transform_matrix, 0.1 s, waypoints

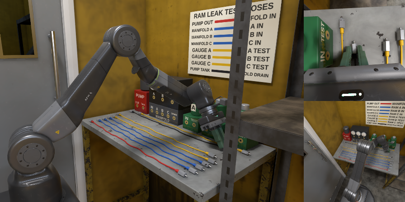R 664 -249 23, 4 -53 -85, -100 -8 0, 15. Base. Camera -31 -711 376, 59 77 -23, 79 -61 0
matrix: 0.070 -0.997 0.038 0.664 -0.843 -0.079 -0.531 -0.249 0.533 0.005 -0.846 0.023; gripper: 0.015
base: 0.000 0.000 0.000

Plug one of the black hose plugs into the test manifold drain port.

matrix: 0.066 -0.997 0.050 0.659 -0.844 -0.083 -0.529 -0.247 0.532 -0.007 -0.847 0.033; gripper: 0.000
base: 0.001 0.000 0.000
